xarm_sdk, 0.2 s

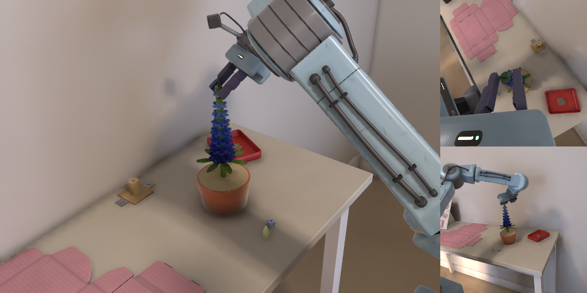R 620 -113 277, 33 70 -64, 91 -41 1, 25. Camera 64 521 665, 56 -64 -53, -77 -64 -4
arm.set_servo_cartesian([620.1, -112.7, 276.6, 178.7, -50.4, 66.5])
arm.set_gripper_position(298)

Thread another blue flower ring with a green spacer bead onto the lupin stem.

arm.set_servo_cartesian([619.9, -113.7, 271.7, 178.9, -50.4, 66.4])
arm.set_gripper_position(233)
